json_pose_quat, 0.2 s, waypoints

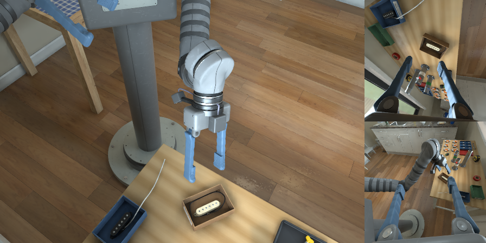R 417 -82 1272, 39 75 -53, 90 -43 5, 124. L 683 93 1018, 47 -11 -88, -29 92 -27, 74. Camera 984 -40 1638, -58 14 -80, 23 97 1
{"right": {"position": [0.417, -0.082, 1.272], "rotation": [0.240, -0.735, -0.476, -0.419], "gripper": 0.124}, "left": {"position": [0.683, 0.093, 1.018], "rotation": [0.229, -0.177, 0.952, -0.099], "gripper": 0.074}}

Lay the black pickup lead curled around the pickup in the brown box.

{"done": true}
